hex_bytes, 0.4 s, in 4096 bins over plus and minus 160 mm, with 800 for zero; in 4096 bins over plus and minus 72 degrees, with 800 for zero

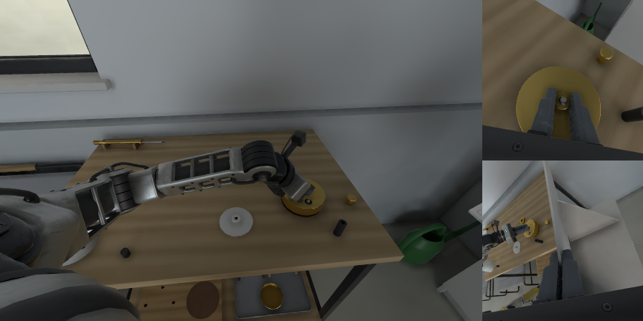R 616 91 58, -41 65 64, 87 49 5, 3. L 164 385 365, 63 70 34, 47 0 -88, 18. Base. Head 31 39. Camera 1242, 0 63 78, 100 0 0

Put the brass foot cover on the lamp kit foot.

800800800800800800FFF7C380482A800800800E9B800800800800800
